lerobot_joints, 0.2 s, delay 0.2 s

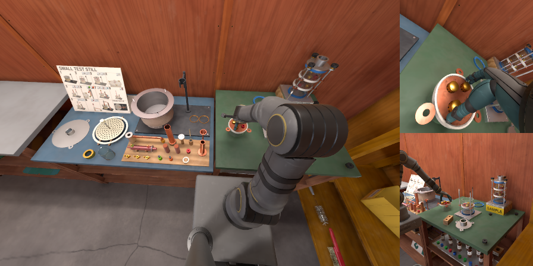R joints 3 12 6 129 -75 21 99, 470 -25 74, 1 -1 -100, 88 -48 2, 81, tips 13 -8 104, 18 86 105, 3 86 105. Torso joints 508. Base. Camera 9 163 667, 54 3 -84, 6 -100 0
{"j1.pos": 3.2, "j2.pos": 11.7, "j3.pos": 6.4, "j4.pos": 129.0, "j5.pos": -74.6, "j6.pos": 20.9, "j7.pos": 99.0, "grip.pos": 100, "thumb_x.pos": 13.0, "thumb_y.pos": -7.9, "thumb_z.pos": 104.1, "index_x.pos": 17.8, "index_y.pos": 86.3, "index_z.pos": 105.2, "middle_x.pos": 3.5, "middle_y.pos": 86.2, "middle_z.pos": 105.3, "t1.pos": 508.1, "forward.pos": 0.0, "left.pos": 0.0, "turn_left.pos": 0.0}

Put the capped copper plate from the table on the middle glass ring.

{"j1.pos": 2.8, "j2.pos": 12.3, "j3.pos": 6.0, "j4.pos": 129.2, "j5.pos": -76.9, "j6.pos": 20.6, "j7.pos": 101.3, "grip.pos": 88, "thumb_x.pos": 13.2, "thumb_y.pos": -5.8, "thumb_z.pos": 104.4, "index_x.pos": 17.6, "index_y.pos": 78.5, "index_z.pos": 105.6, "middle_x.pos": 3.5, "middle_y.pos": 77.7, "middle_z.pos": 105.3, "t1.pos": 508.1, "forward.pos": 0.0, "left.pos": 0.0, "turn_left.pos": 0.0}
